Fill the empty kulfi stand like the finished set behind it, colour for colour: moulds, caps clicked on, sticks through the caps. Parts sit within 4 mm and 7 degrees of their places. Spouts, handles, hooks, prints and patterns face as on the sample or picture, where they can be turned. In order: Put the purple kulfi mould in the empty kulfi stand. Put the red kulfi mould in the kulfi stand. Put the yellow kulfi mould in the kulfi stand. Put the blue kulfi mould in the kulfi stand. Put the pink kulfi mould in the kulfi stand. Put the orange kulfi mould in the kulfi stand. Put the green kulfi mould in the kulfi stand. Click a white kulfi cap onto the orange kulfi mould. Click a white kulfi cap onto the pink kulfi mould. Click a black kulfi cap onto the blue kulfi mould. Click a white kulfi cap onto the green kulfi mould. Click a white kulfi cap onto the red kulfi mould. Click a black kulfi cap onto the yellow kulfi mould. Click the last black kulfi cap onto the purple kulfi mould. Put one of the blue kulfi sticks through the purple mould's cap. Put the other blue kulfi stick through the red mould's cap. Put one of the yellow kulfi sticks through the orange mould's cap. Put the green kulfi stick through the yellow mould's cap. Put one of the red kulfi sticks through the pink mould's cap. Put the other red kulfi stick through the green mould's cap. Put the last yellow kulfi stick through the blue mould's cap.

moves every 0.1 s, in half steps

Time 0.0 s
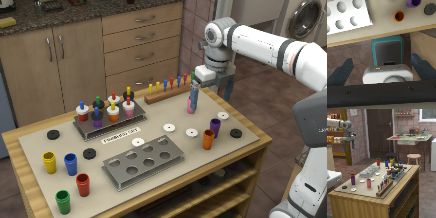C537 R544658468501600499589500546110e599595393

hold
R500494500
R500482500e500482500
R500466500e500464500
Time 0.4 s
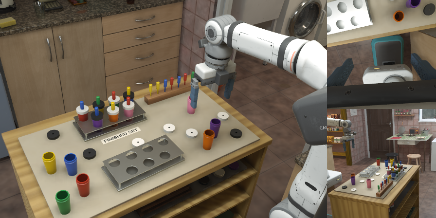C537 R544655468501600499589500546110e599593393

R500452500e500456500
R500448500e500458500
R500452500e500458500
R500458500e500458500
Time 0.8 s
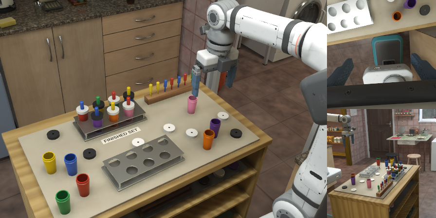C537 R544644468501600499589500546110e599584393

R500458500e500458500
R500462500e500458500
R500474500e500460500
hold
